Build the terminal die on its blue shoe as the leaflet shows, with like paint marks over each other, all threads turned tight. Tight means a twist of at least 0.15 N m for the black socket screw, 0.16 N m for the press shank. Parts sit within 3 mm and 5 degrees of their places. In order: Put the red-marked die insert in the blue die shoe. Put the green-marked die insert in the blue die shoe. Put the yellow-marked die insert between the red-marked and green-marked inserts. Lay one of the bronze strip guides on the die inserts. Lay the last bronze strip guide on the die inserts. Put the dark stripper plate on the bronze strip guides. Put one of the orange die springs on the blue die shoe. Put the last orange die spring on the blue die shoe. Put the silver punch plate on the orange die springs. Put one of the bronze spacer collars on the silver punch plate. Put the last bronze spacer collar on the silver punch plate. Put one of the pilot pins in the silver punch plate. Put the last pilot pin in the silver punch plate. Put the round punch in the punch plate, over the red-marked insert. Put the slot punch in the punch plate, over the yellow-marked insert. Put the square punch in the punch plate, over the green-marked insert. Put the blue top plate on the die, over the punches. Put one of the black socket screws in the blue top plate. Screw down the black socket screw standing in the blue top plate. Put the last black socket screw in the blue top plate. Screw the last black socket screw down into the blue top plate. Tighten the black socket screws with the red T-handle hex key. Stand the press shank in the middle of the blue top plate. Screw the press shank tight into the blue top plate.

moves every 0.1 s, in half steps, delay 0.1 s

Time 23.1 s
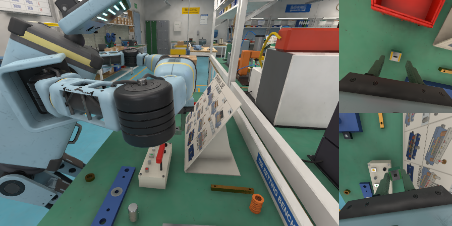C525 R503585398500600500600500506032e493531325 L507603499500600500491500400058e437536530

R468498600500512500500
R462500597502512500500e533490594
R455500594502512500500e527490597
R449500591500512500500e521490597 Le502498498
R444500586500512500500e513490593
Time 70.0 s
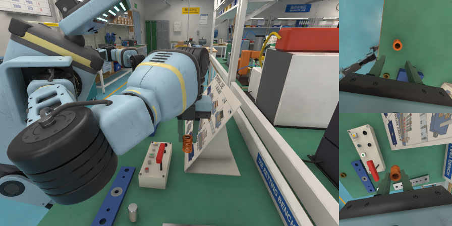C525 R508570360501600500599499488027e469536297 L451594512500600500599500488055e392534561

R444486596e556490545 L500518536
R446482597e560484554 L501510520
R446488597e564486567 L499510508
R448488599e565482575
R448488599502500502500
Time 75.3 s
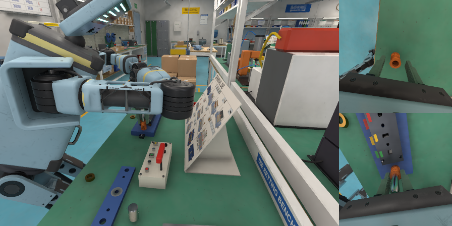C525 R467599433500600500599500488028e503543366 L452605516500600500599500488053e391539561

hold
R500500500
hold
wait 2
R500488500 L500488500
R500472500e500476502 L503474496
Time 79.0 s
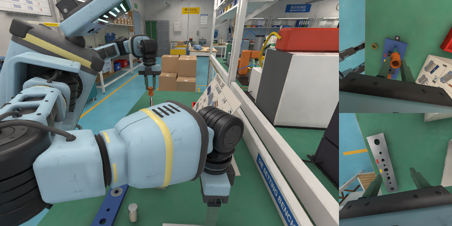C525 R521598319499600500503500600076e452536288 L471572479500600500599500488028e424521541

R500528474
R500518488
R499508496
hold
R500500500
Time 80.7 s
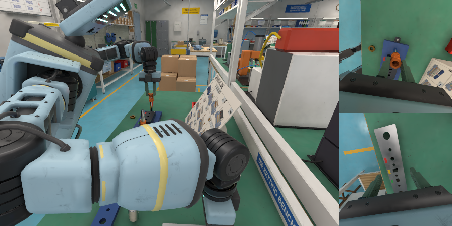C525 R521604312500600500503500600076e450536287 L471583480500600500599500488028e425528542

L500552502
L500550502
L500544502e502512498
L500536502502498500500e505512497
L500524502e505510497
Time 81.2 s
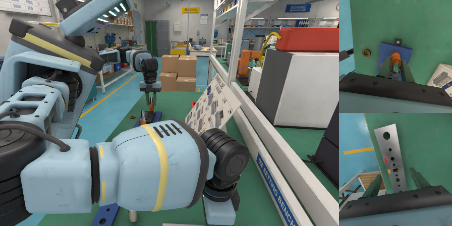C525 R521604312500600500503500600076e450536287 L471596480500600499599500488028e426533542

L500516502
hold
hold
hold
R500510502
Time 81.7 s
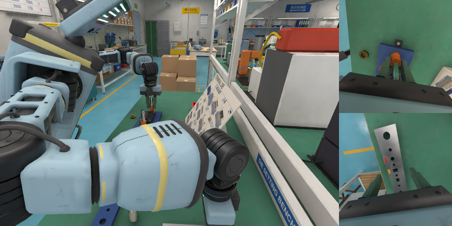C525 R521604312500600500503500600076e450536287 L471599480500600500599500489028e426534542

R498520502
R498528500
R498530500
R500524502
R500516502
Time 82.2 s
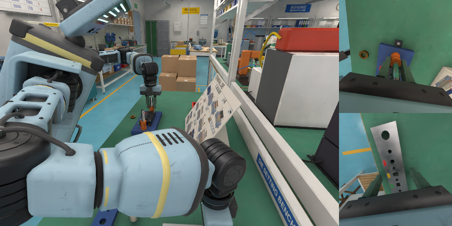C525 R521611312500600500503500600076e451537287 L471599480500600500599500489028e426534542

hold
hold
R500500500502500500462 L500500502500500500510
L500500502500500500508
L500500500
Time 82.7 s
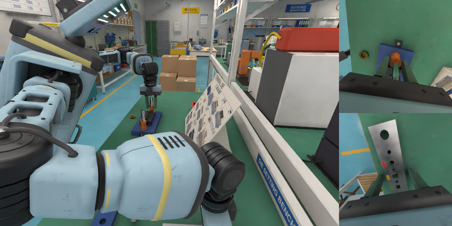C525 R521611312500600501503500600055e451537287 L471599480500600500599500489036e426534542

hold
hold
hold
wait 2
R500486500 L500488500
R500470502498500498500 L500474500
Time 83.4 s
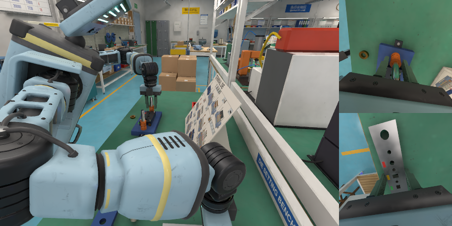C525 R521611312500600500503500600050e451537287 L471599480500600500599500489036e426534542

R499442506 L500450502
R496418514 L499430504498500500508
R490398525 L502412512
R485394540500502500500 L504406523
R481404558500510500500 L508412538
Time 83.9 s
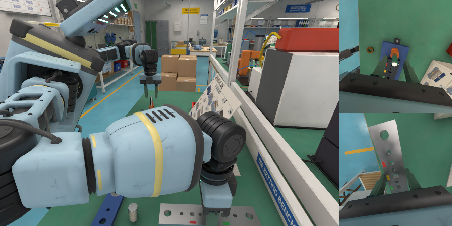C525 R519591317500600499504501600050e449535286 L472579482500600500599500489044e423525543

R474418571502518500500 L514432553
R471430580502528500500 L525456569e475480514
R465440590500534500500 L533476582
R465454594500536500500 L535498583
R464462598502536500500 L537514575
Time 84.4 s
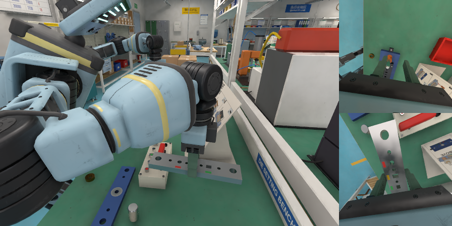C525 R512576336500600499527501596050e453535288 L478568499500600499599500489044e418520546

R462468599502536500500 L531522560
R460474599502536500500 L522526542
R459480601502538500500 L512524524
R459484601502538500500e570496546 L505518509
R458490601502536500500 L502510502
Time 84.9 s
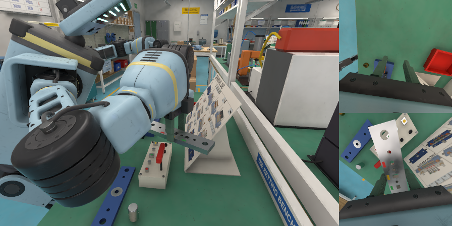C525 R502571363500600500559500580050e467537296 L485573511500600499599500489044e417525548

R458492601500536500500
R456496600500536502500
R455498602502536502500
R456500600502536500500e565492585
R454500600502536500500
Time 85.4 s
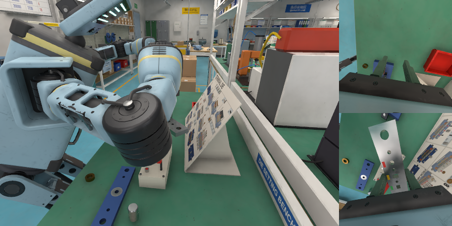C525 R490571392500600499586500552050e489537319 L485574511500600500599500489044e417525548

R454500596502536500500
R452502598500536502500
R454502596500536500500
R456502598502536500500e530486614
R456502598502536500500e522490613
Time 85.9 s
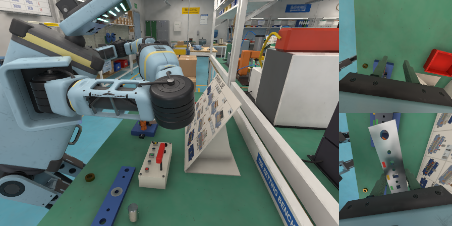C525 R478573419500600499598500519050e502535348 L485574511500600500599500489044e417525548

R456500596500536500500e514488614
R458502599500536500500e504486614
R460502599502534500500e497490607
R461506593502522500500e490496602
R466504584e486498589
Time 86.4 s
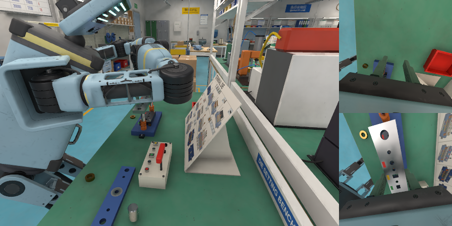C525 R468576442500600499599500490050e503533373 L485575511500600500599500489044e417525548

R475504569e485498570
R482506552500500500500e485498554
R488504535e491498533
R493502521e495500517
Re499504506
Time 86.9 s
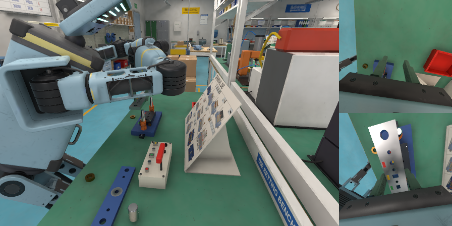C525 R462579457500600499599499488050e499533391 L485574511500600500599500489044e417525548

hold
hold
hold
R500494500
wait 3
R508492499
R519494497502500500500
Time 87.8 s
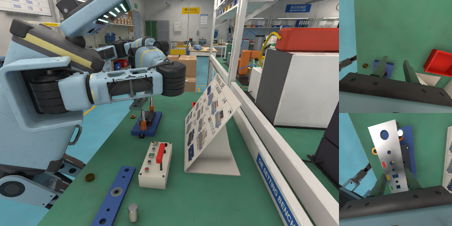C525 R462579458500600499599499489050e499534391 L485574511500600500599500489044e417525548

R531494495
R533496493
R527500494
R515508496
R504512499
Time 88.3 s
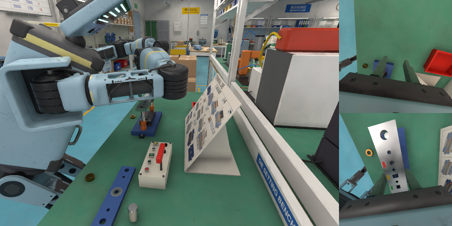C525 R470581456500600500599500489050e501536387 L485574511500600500599500489044e417525548

R500514500
R498526500500500500500
R500536500e501518496
R500540500e501518496
R498534500e501516496
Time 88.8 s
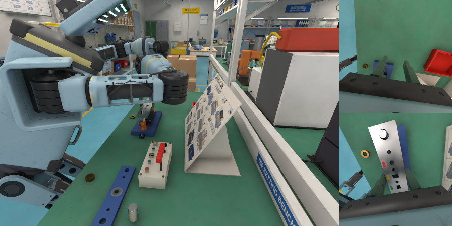C525 R470590457500600500599500488050e501541386 L485574511500600500599500489044e417525548

R498522500e500512498
R500508500e500506500
R500500500
hold
hold
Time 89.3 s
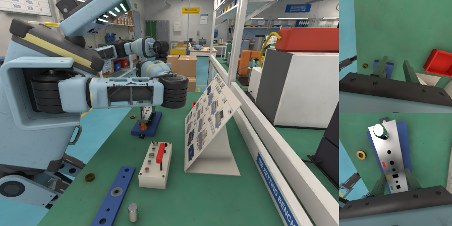C525 R470595457500600500599500488050e500543387 L485574511500600500599500489044e417525548

R500500500502500500510
R500500500502500500507
hold
hold
R498496500
R498484500
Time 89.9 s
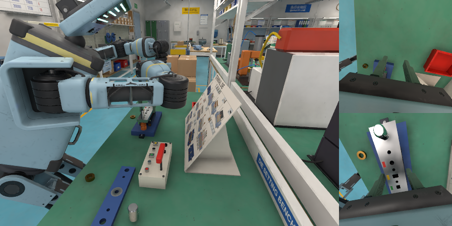C525 R470595457500600501599500488057e501543386 L485574511500600500599500489044e417525548

R501464494
R507448483
R515440460
R523442433
R526450413e513472409
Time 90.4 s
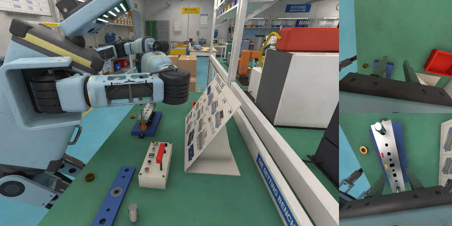C525 R472581448500600501599500489057e502537378 L485574511500600499599500489044e417525548

R528458401e506474400
R527468397
R525474393
R523480392
R521484392
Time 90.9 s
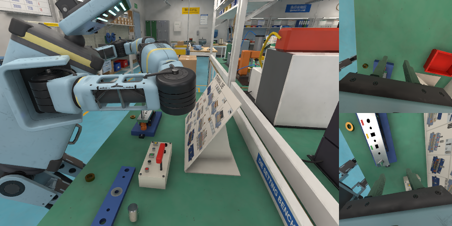C525 R479573423500600501599500488057e503533354 L485574511500600500599500489044e417525548

R520486390
R520488390
R519492392e442500381
R520496390e429500385
R518498389
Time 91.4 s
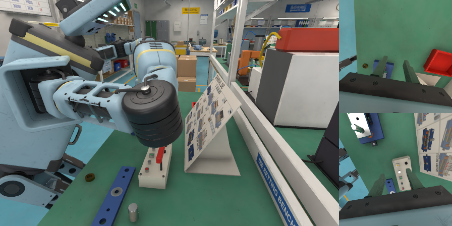C525 R484570391500600501599500488057e487534316 L485575511500600499599500489044e417525548

R518500389
R518502389498500500500
R520504390
R519506396
R518508400
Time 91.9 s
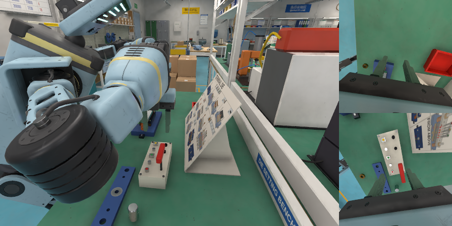C525 R489570361499600501599501488057e461535292 L485574511500600500599500489044e417525548

R516510411
R513512429
R510512451
R507512471e475506490
R503510484
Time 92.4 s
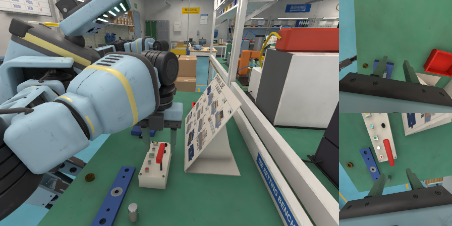C525 R492573344499600501599501488057e445535285 L485574511500600500599500489044e417525548

hold
hold
hold
B499501499
B498505496
B495511493
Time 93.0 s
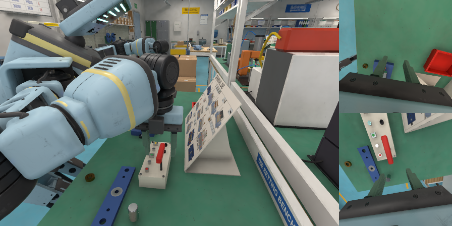C525 R492574343499600500599501488057e444535285 L485574511500600500599500489044e417525548

B492516489
B490521485
B488526481
B486530478
B484532477
